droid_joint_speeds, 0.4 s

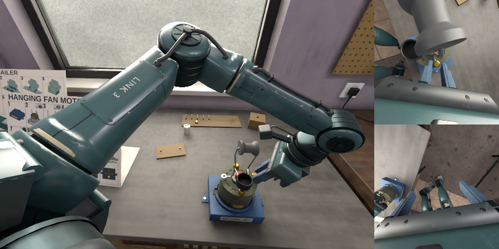R joints 108 65 -84 122 -71 105 -98, 351 -262 284, 1 0 -100, -37 -93 0, 110. L joints 107 2 -115 87 104 -91 -12, 433 38 147, 0 40 -92, 100 0 0, 21. Torso joints 435. Base. Camera 102 47 526, 66 44 -61, 55 -83 0

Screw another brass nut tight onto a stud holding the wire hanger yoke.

[0.00, 0.00, 0.00, 0.00, 0.00, 0.00, 0.00, 0.00, -0.12, 0.10, -0.03, -0.50, 0.65, -0.05, 1.43, 0.81, -0.002, 0.000, 0.000, 0.000]
